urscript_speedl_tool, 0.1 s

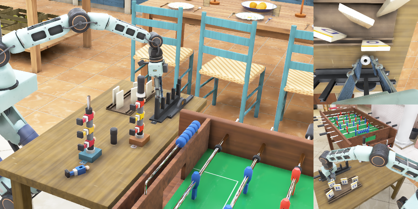R 50 903 1936, 13 99 -3, 18 0 98, 32. Base. Camera 931, 2 44 90, 100 -4 0

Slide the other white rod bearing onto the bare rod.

speedl(in_tool([0.008, -0.108, -0.150, 0.00, 0.00, 0.00]), a=5)
rq_move(254)
set_base([0.000, 0.000, 0.00])
